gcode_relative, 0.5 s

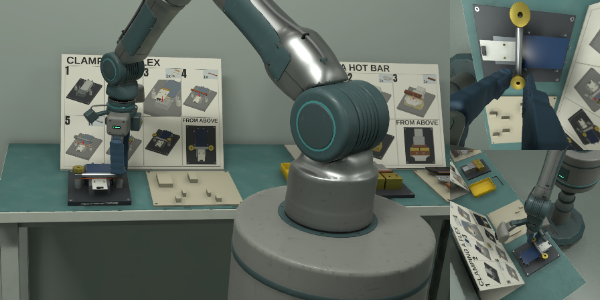R 600 293 63, 8 -2 -100, 95 -29 8, 24. Camera -1053 498 727, 90 -25 -34, -24 -97 7

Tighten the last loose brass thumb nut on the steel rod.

G91 G1 X-1.8 Y-4.3 Z-0.1 A-0.2 B0.2 C-19.8 S16.3
